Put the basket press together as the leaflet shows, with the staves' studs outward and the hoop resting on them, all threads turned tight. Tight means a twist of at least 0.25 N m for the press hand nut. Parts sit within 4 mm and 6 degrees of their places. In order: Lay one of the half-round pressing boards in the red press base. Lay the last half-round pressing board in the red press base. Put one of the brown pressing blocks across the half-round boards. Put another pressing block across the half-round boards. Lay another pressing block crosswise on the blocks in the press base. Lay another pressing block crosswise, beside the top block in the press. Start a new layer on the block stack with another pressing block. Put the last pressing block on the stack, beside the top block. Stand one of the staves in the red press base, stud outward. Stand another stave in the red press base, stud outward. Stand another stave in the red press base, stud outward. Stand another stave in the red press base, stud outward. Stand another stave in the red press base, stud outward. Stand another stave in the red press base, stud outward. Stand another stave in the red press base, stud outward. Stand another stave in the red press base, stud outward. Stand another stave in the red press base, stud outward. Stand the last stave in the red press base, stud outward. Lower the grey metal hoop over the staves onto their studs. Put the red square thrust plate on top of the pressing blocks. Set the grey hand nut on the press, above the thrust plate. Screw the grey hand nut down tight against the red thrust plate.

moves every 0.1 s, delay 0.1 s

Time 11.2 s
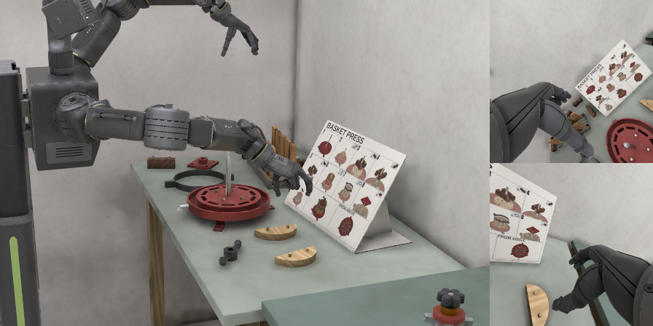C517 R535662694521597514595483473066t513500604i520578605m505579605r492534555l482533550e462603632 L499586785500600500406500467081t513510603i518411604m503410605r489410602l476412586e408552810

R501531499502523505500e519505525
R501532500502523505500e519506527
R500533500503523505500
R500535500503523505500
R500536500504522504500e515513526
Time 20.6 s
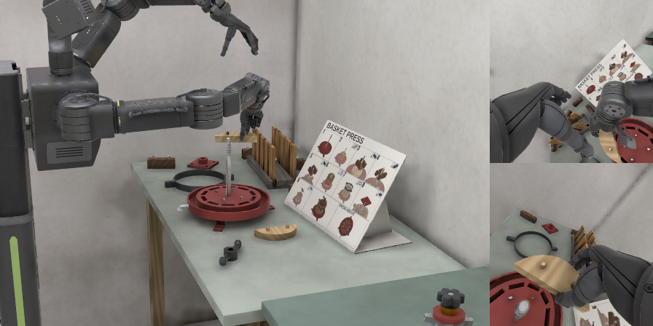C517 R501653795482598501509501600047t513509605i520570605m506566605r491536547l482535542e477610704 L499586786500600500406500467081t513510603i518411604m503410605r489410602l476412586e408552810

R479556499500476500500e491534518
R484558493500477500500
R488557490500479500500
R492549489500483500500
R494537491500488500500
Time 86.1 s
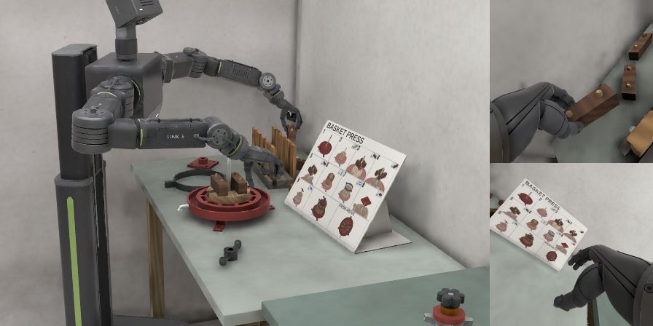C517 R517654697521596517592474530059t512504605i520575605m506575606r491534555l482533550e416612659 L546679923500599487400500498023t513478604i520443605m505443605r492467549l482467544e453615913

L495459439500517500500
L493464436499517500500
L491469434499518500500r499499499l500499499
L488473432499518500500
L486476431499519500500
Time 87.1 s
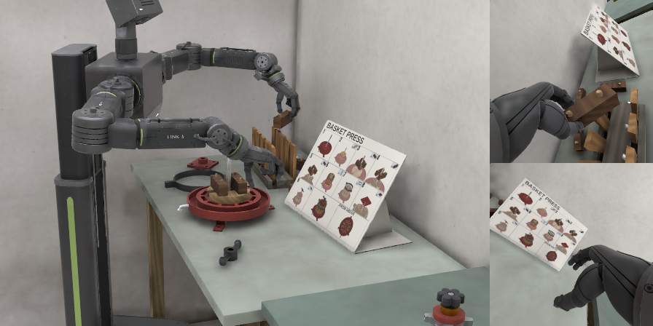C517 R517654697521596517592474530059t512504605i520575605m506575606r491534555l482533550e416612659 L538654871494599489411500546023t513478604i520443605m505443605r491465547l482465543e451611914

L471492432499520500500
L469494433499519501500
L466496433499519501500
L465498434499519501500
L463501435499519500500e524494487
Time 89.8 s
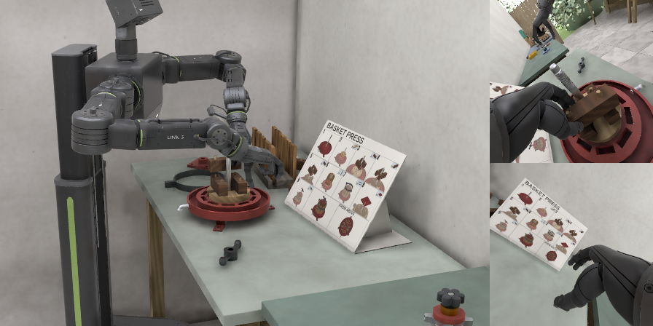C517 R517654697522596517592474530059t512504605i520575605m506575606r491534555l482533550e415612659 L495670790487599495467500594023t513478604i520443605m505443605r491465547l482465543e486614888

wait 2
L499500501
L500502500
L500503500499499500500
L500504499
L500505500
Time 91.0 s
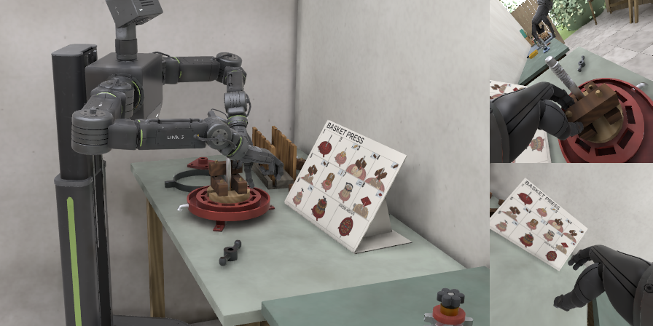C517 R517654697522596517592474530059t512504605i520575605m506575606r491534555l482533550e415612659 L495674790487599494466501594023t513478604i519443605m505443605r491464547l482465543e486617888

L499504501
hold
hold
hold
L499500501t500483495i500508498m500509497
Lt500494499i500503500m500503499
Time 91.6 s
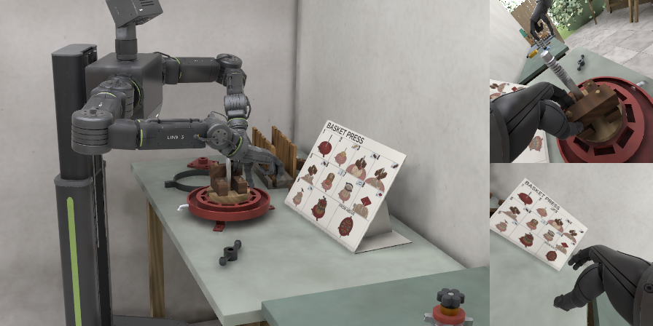C517 R517654697522596517592474530059t512504605i520575605m506575606r491534555l482533550e415612659 L495675790487599494466501594023t513478604i519443605m505443605r491464547l482465543e486618888

Lt500501500i500499500m500499500
Lt500501500i499499500m500499500
Lt500501500i500498500m500498500
Lt500502500i500498500m500498500
Lt500503500i500497500m500497500
Li500498500
Lt500503500r500501503l500501503
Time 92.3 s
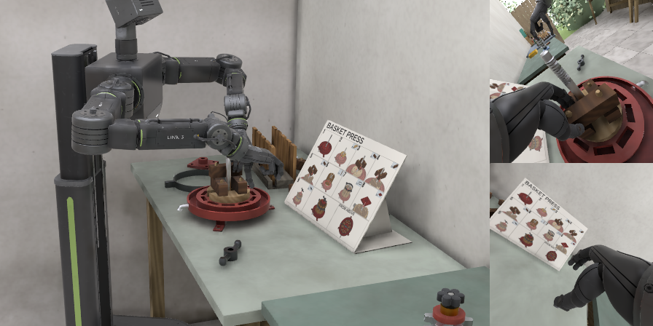C517 R517654697522596517592474530059t512504605i520575605m506575606r491534555l482533550e416612659 L495676790487599494466501594030t513482604i519439605m505439605r491464547l482465543e486618888

hold
L499498501t500501500r500501506l500501505
L499494501r500501503l500501502
L499489501l500500501
L499480502r500500502l501500501
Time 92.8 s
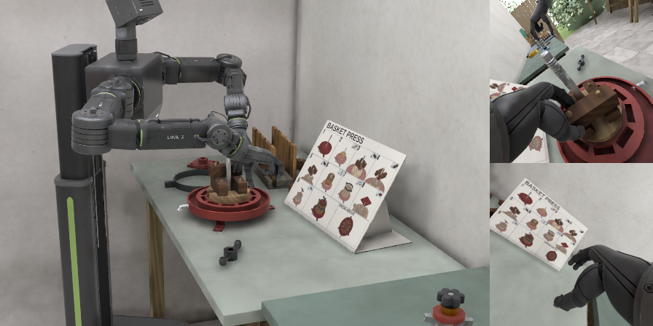C517 R517654697522596517592474530059t512504605i520575605m506575606r491534555l482533550e415612659 L495675790487599494466501594034t512484604i519438605m506438605r492466552l481467547e486617888

L500474503r500500503
L502472508r500500502
L505475515r500500502l500500501
Re502500500 L512478530i500499500l500500501e480486523
L521480543500499500500l500500501e471488531
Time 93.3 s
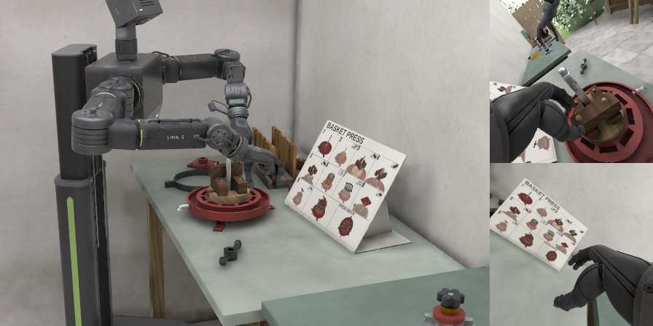C517 R517654697522596517592474530059t512504605i520575605m506575606r491534555l482533550e415612659 L496666792487599494466501594034t512484604i519438605m506438605r492466555l482467548e484613890

L530484552l500500501e467492533
L537489553
L543496551500499500500
L548501547
L552506542500499500500
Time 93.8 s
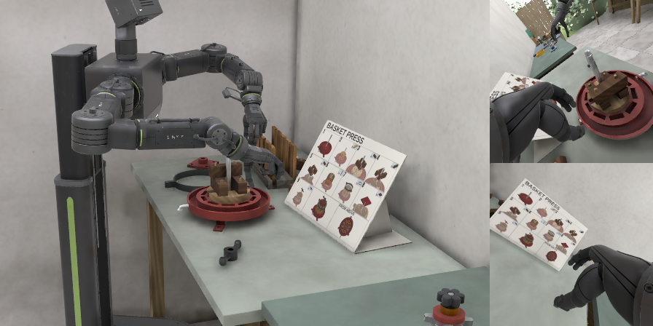C517 R517654697522596517592474530059t512504605i520575605m506575606r491534555l482533550e416612659 L508660811487599494465501594034t512484604i519437605m506438605r492466556l482467550e473610901

L555509537
L558513530501499499500
L560517524501498499500e522506481
L561522517
L560527512
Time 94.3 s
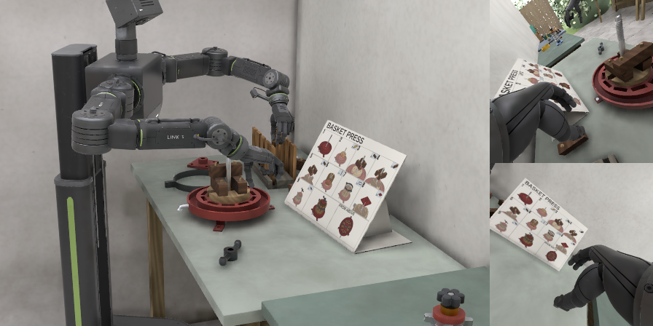C517 R517654697522596517592474530059t512504605i520575605m506575606r491534555l482533550e416612659 L531664826486599493464501593034t512484604i519437605m506438605r492466556l482467550e475613900

L557533506501499499500
L551539501501499499500
L541543498
L530544496
L519540496501499499500
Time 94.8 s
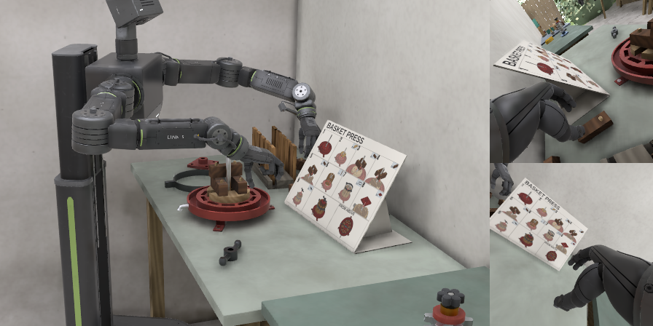C517 R517654697521596517592474530059t512504605i520575605m506575606r491534555l482533550e415612659 L554677829486599493462501593034t512484604i519437605m506438605r492466556l482467550e487621885

L510535497e508517478
L504526498e505512485
L500518499e503507491
L499509500
hold
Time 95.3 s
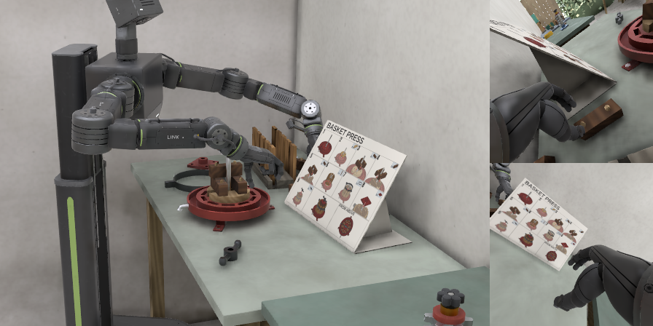C517 R517654697522596517592474530059t512504605i520575605m506575606r491534555l482533550e415612659 L559690828486599494462500592034t512484604i519437605m506438605r492466556l482467550e491628877

hold
hold
L499503500t500503500i500497500m500497500
L499507500
L499515500501500499500t500502500
L499521500
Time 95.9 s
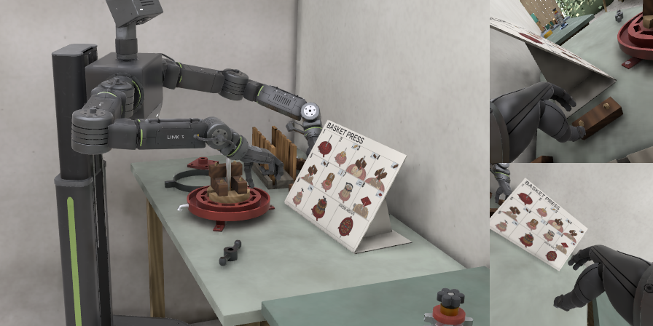C517 R517654697522596517592474530059t512504605i520575605m506575606r491534555l482533550e415612659 L559693828487599494462500592038t512486604i519435605m506436605r492466556l482467550e491629876

L498525501
L499524501
L499519500
L499513500
hold
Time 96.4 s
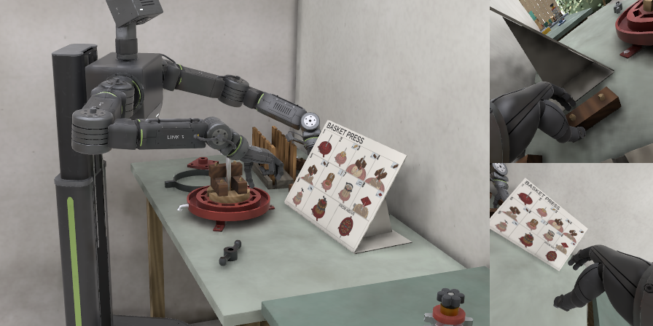C517 R517654697522596517592474530059t512504605i520575605m506575606r491534555l482533550e415612659 L559702828487599495462500592039t512487604i519435605m506435605r492466556l482467550e491634873

hold
L499500501
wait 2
Lt500497500i500502500m500503500
Lt500494500i500504500m500505500
Li500505500m500505500
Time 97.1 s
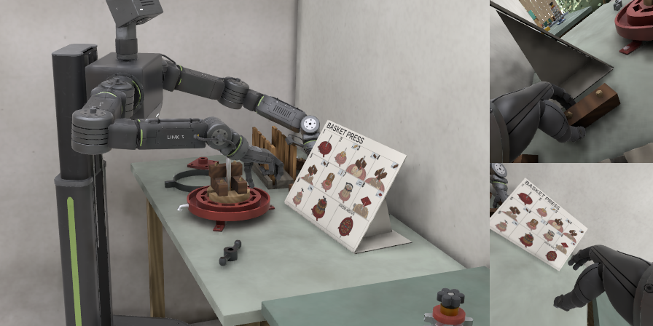C517 R517654697522596517592474530059t512504605i520575605m506575606r491534555l482533550e415612659 L559704828488599495462500592037t512485604i519436605m506436605r492466556l482467550e491635872

Lt500495500i500504500m500505500
Lt500496500i500504500m500505500
Lt500496500i500504500m500505500
Lt500501500i500504500m500500499
Li500504500m500500499
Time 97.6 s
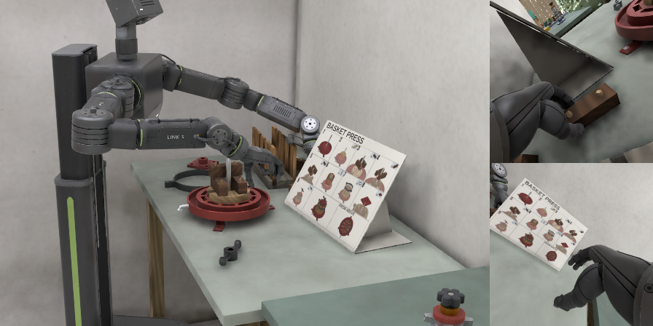C517 R517654697522596517592474530059t512504605i520575605m506575606r491534555l482533550e415612659 L559704828488599495462500592026t512480605i519442605m506442606r492466556l482467550e491635872

Lt501493499i500501500m500504499
Lt501483496i500504499m499508498r500500498l501500499
Lt502475492i499508497m499511496l501500498
Lt502475492i499510497m499512496r500500497
L499499500i499511497m500513495l500500498
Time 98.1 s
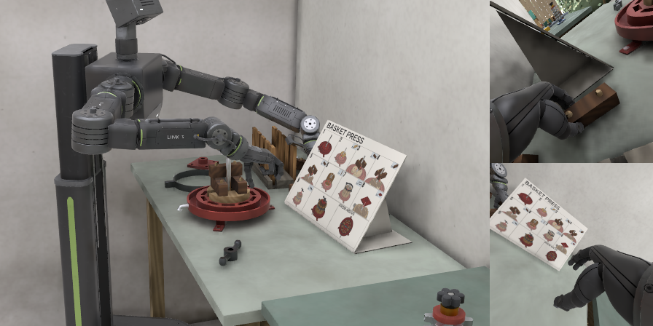C517 R517654697522596517592474530059t512504605i520575605m506575606r491534555l482533550e415612659 L559704828488599495462500592023t513478604i520443605m505443605r492466554l482467548e491635872

L499494500r500500498l500500498
L498488501r500500498
L495481502r500500498l500500498
L490476502
L478467504500501500500r500500498l500499498e489477532
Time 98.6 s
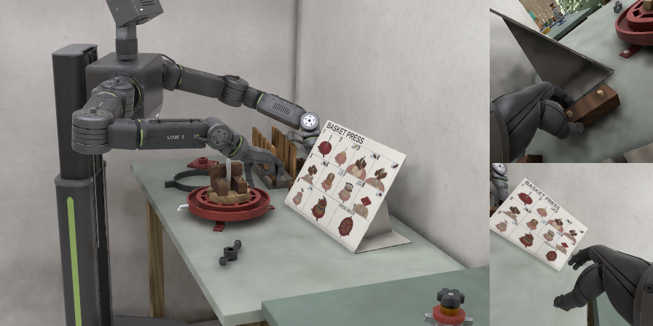C517 R517654697521596517592474530059t512504605i520575605m506575606r491534555l482533550e415612659 L559700828488599495462500592023t513478605i520443605m506443605r492466551l482466545e491633874

L465459504e481471543
L453454501r500499498l500499498e476468547
L447453495499501501500e475470542
L445454487
L447455479499502501500
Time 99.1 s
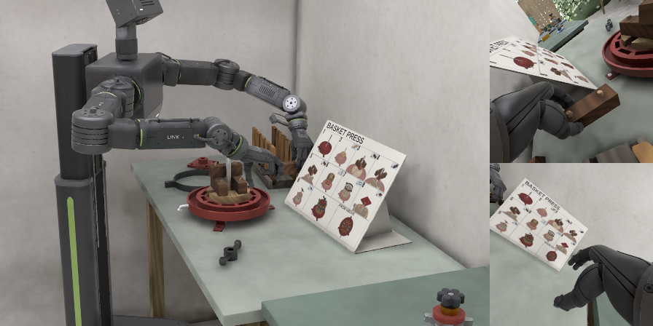C517 R517654697522596517592474530059t512504605i520575605m506575606r491534555l482533550e415612659 L546686829489599496462500593023t513478605i520443605m506443605r492466548l482465543e483622890

L451457469r500499499
L456459461
L462462452500502501500
L467465446e515481484
L472470441e524481473
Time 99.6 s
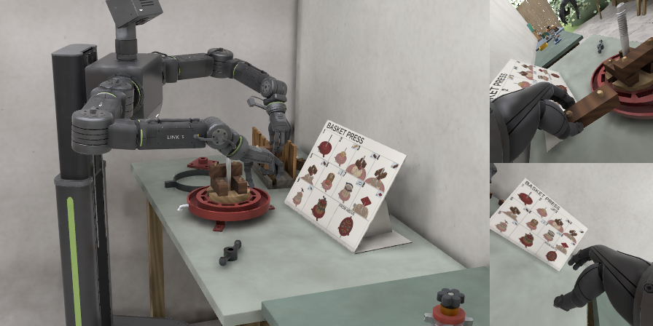C517 R517654697522596517592474530059t512504605i520575605m506575606r491534555l482533550e415612659 L526667813488599496464500593023t513478605i520443605m506443605r492465547l482465543e479614896

L477474438499501501500e527483467
L480479435e529485461
L482484434499502500500e530487454
L480492435e528490451
L478500440e524494453
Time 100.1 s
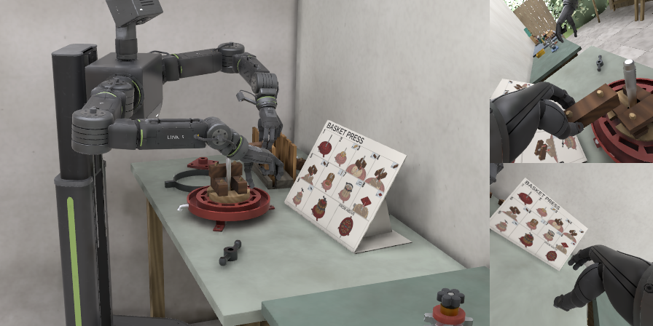C517 R517654697521596517592474530059t512504605i520575605m506575606r491534555l482533550e416612659 L517658787487599496466499594023t513478605i520443605m506443605r492465547l482465543e490606883

L476508454e517500464
L473514471e510502477
L467524492499501500500
L462529507
L469525512
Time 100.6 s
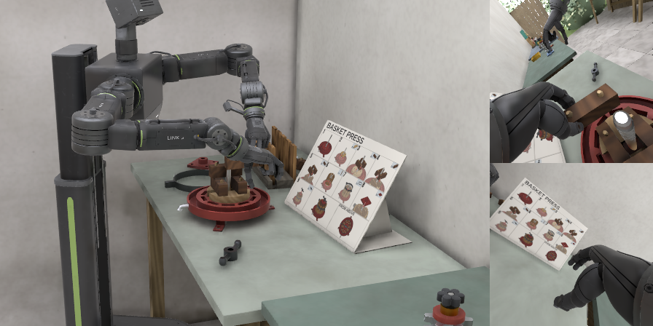C517 R517654696521596517592474530059t512504605i520575605m506575606r491534555l482533550e415612659 L507663772488599496467500594023t513478605i520443605m506443605r492465547l482465543e496605869

L479516509
L491508505
L496504502
L498504501
L499505501
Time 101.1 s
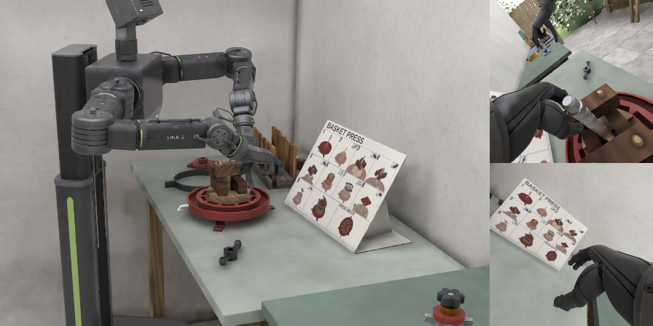C517 R517654696522596517592474530059t512504605i520575605m506575606r491534555l482533550e415612659 L500669775488599496467500595023t513478605i520443605m506443605r492465547l482465543e495609872

L499504501
hold
L499500501
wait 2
L499500502t503476492m499514495r499499499
L500501503499499501500
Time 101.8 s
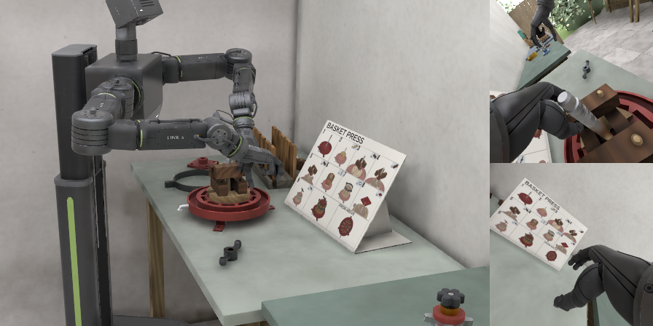C517 R517654697522596517592474530059t512504605i520575605m506575606r491534555l482533550e415612659 L500671775488599496467500595023t513478605i520443605m506443605r492464547l482465543e496610872

L500503504499498502500
L500503504499498502500
L500504504499498502500
L500505503
L499506502
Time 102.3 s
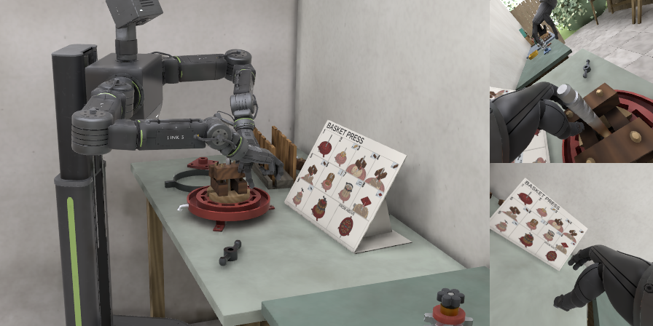C517 R517654697522596517592474530059t512504605i520575605m506575606r491534555l482533550e415612659 L500672776485599494465500594023t513479605i520443605m506444605r491464547l482465543e495611873

L499506501
L499507501
L499507501
L499506501
hold
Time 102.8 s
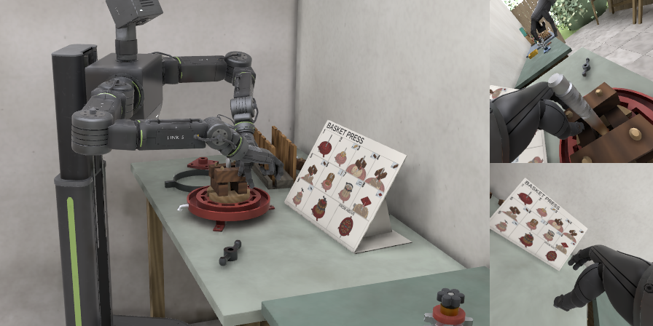C517 R517654697522596517592474530059t512504605i520575605m506575606r491534555l482533550e415612659 L500675776485599494465500594023t513479605i520444605m506444605r491464547l482465543e495613873

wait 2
Lt501482495i499508498m499510496
Lt500494499i499503500m500504499
Lt500501500i500499500m500499500
Lt500501500i500499500m500499500
Lt500501500i500498500m500498500
Lt500502500i500498500m500498500
Lt500504500i500495500m500495500r500501501l500500501
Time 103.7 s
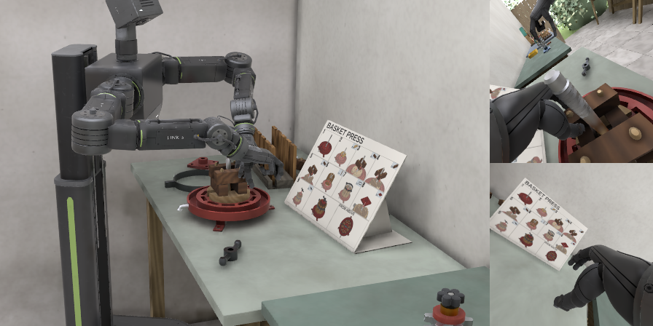C517 R517654697522596517592474530059t512504605i520575605m506575606r491534555l482533550e415612659 L500676776485599494465500594028t513481605i520441605m506441606r491464547l482465543e495614873

Li500497500l501502502
Lt500502500m499498500r500502505l500501503
Lr500501503l501502504
L499499501t499499500r500501506l500501505
L499494501
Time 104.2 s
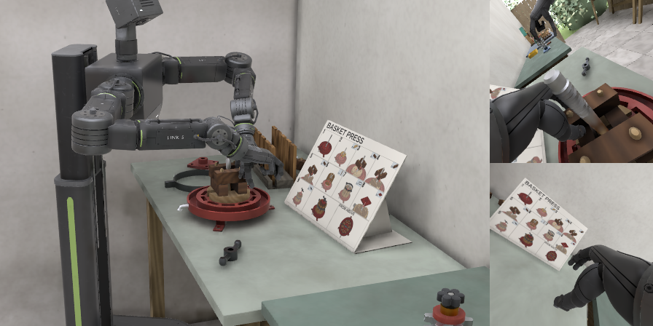C517 R517654697522596517592474530059t512504605i520575605m506575606r491534555l482533550e415612659 L500676776485599494465500594035t513485605i520438605m505437606r491466551l482467547e495614873

L499487501
L499475502500499499500e499483501
L501465504500497499500r500500501e497477505
L505456511501492498500l501500501e493471513
L511452521501488497500
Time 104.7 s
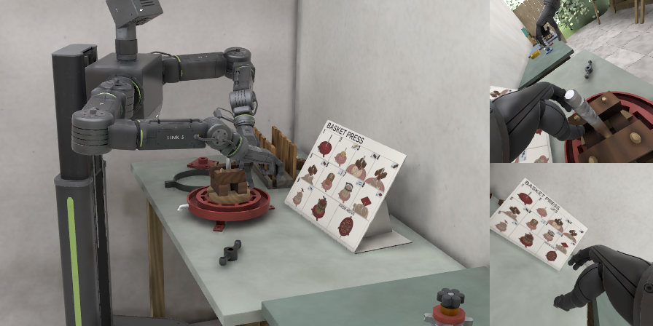C517 R517654697521596517592474530059t512504605i520575605m506575606r491534555l482533550e415612659 L501667776486599494463501593034t512484605i520438605m505438606r491466555l482468549e495610874

L519455534502483496500
L526461544503480495500
L529470550504478495500
L531477552504477495500
L531484551504477495500e476492529
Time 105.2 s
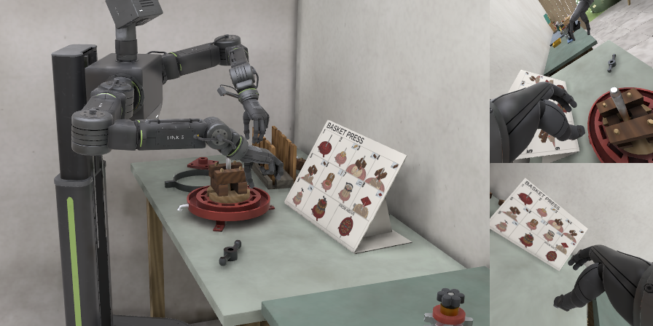C517 R517654697522596517592474530059t512504605i520575605m506575606r491534555l482533550e415612659 L510651791494600495441501581034t512484605i520438605m505438606r491466556l482468550e487600885

L531489550505477495500
L530493549505477496500
L530495549506476496500
L529498548506476496500
L529499547506476496500
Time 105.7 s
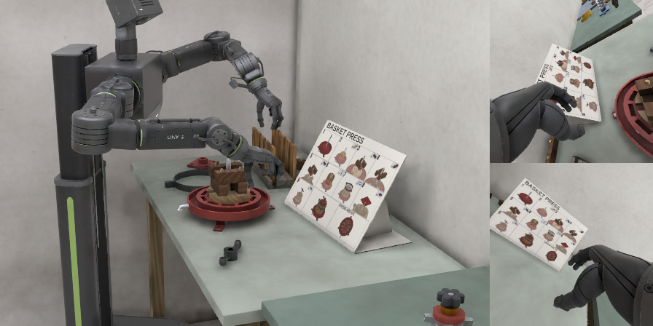C517 R517654697522596517592474530059t512504605i520575605m506575606r491534555l482533550e416612659 L523647812500600500418500557034t512484605i520438605m505438606r491466556l482468550e478598896

L528501545506477496500e491499508
L528502545507477497500
L528504544507477498500
L528505544507476498500
L528507544507476498500
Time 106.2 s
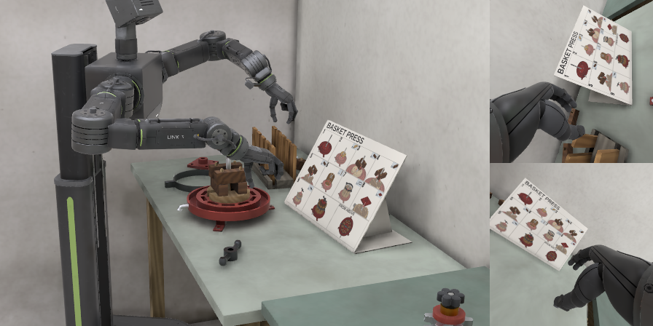C517 R517654697522596517592474530059t512504605i520575605m506575606r491534555l482533550e416612659 L535647830503600509404500527034t512484605i520438605m505438606r491466556l482468550e474599899

L528509544507476499500
L527511544507477499500e506498494
L528513543507477500500e508492491
L528514544507477500500e510492489
L529517544507476500500e513494486
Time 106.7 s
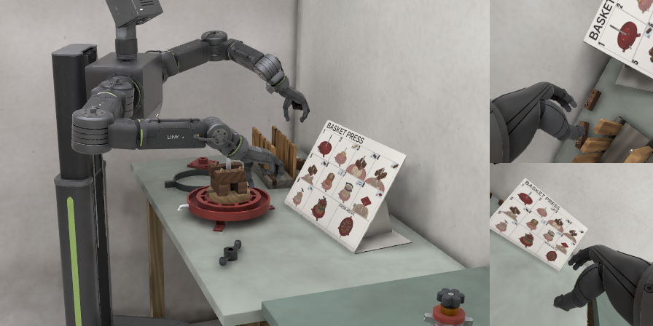C517 R517654697522596517592474530059t512504605i520575605m506575606r491534555l482533550e416612659 L546651848499598518400500494034t512484605i520438605m505438606r491466556l482468550e475599898

L529521544508476501500e516496483
L529525544508477501500e519502481
L528530544507477502500e521507479
L527536543507477502500
L526544539506477502500
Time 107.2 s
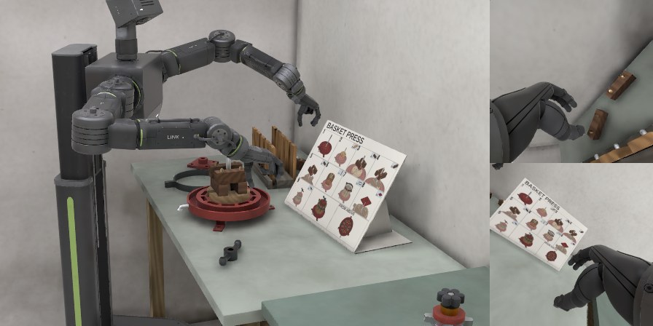C517 R517654697522596517592474530059t512504605i520575605m506575606r491534555l482533550e415612659 L558661867489596525408499461034t512484605i520438605m505438606r491466556l482468550e481598892

L523550535506478502500
L518554527506480502500
L512553520505483502500
L507548512504487502500
L503541506503490501500e514527472
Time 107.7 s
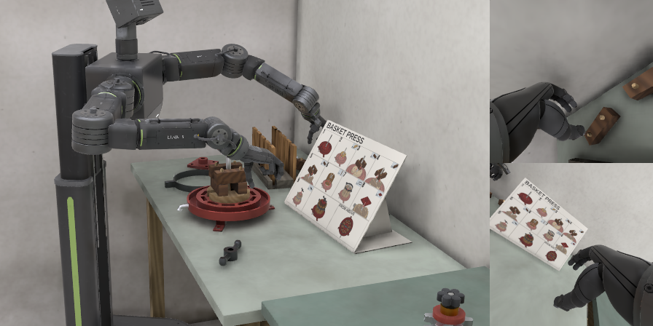C517 R517654697521596517592474530059t512504605i520575605m506575606r491534555l482533550e415612659 L565681879477594527423499436034t512484605i520438605m505438606r491466556l482468550e491609881

L501531503
L500520501501497500500
L499511500
L499505500
hold
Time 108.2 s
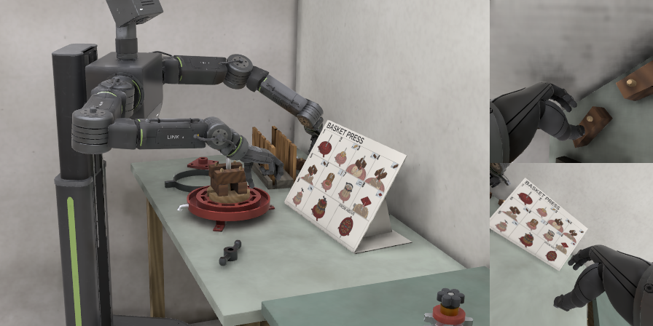C517 R517654697522596517592474530059t512504605i520575605m506575606r491534555l482533550e415612659 L566691880474593527428500431034t512484605i520438605m505438606r491466556l482468550e495617873

hold
hold
L498503501t500502500i500498500m500498500
L498508501t500503500i500497500m500497500
L497514502i500497500
L497519501
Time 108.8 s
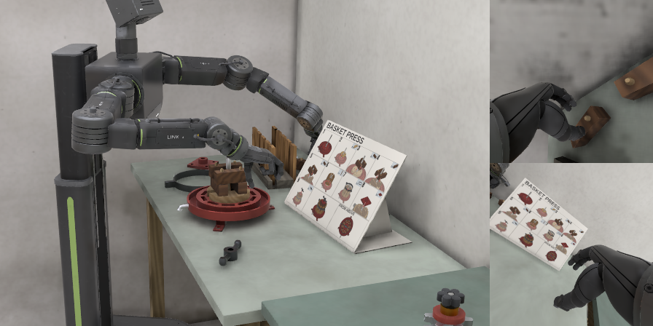C517 R517654697522596517592474530059t512504605i520575605m506575606r491534555l482533550e415612659 L566693880474593527428500431038t512486605i520436605m505435606r491466556l482468550e495618873

L497523501
L498524501
L498520501
L499514501
L499508500
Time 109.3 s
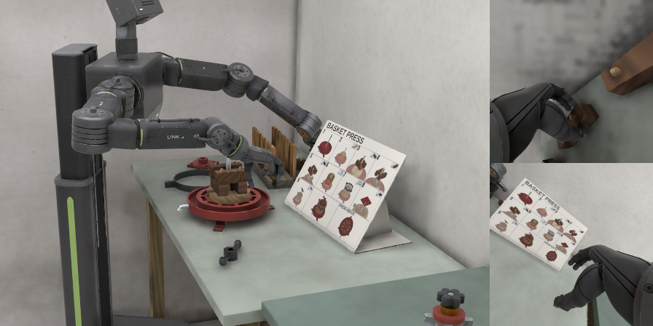C517 R517654697522596517592474530059t512504605i520575605m506575606r491534555l482533550e415612659 L565702880474593527428500431039t512487605i520435605m505435606r491466556l482468550e495623871

hold
hold
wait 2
Lt500493500i500505500m500506500
hold
Lt500493500i500505500m500506500
